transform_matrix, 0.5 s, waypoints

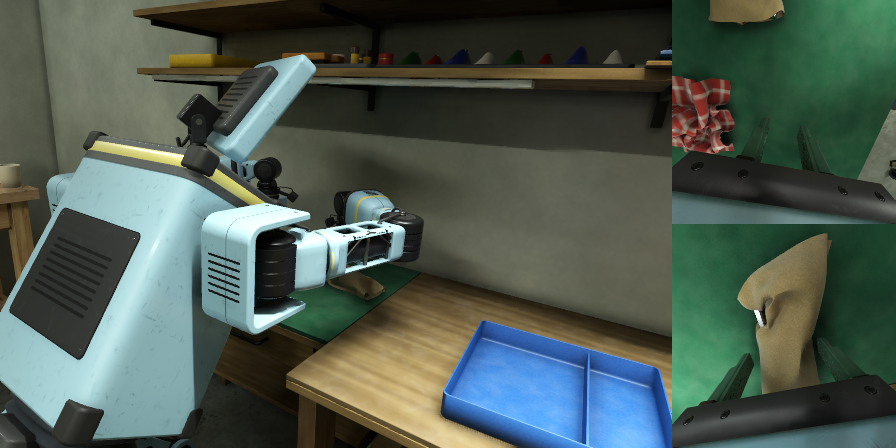R 587 -91 40, 0 0 -100, 100 -7 0, 89. L 525 153 110, -1 -5 -100, -100 5 0, 39. Base. Camera -428 -712 513, 81 53 -27, 56 -83 5
right matrix: 0.072 0.997 0.004 0.587 0.997 -0.072 -0.003 -0.091 -0.003 0.004 -1.000 0.040; gripper: 0.089
left matrix: -0.050 -0.999 -0.007 0.525 -0.997 0.050 -0.053 0.153 0.053 0.004 -0.999 0.110; gripper: 0.039
base: 0.000 0.000 0.000

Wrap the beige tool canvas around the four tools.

right matrix: 0.069 0.998 0.004 0.584 0.998 -0.069 0.001 -0.126 0.001 0.004 -1.000 0.081; gripper: 0.077
